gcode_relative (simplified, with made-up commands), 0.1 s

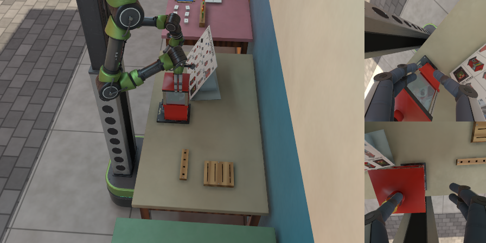R 267 -63 310, 1 0 -100, 5 -100 0, 93, tips 0 -55 145, 12 56 147, -12 56 147. L 198 181 268, -29 -25 -92, 72 58 -39, 32, tips 0 25 145, 12 -24 146, -12 -24 147. Base. Camera 406 -1455 1538, -6 67 -74, 100 9 0

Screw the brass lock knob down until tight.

T1 G91 G1 X0.9 Y0.2 Z-0.2 A0.0 B0.1 C0.9 S96.2
T1 M100 (thumb) 0.0 -1.5 0.4
T2 G91 G1 X0.3 Y-0.1 Z-0.1 A0.0 B0.0 C0.0 S31.6
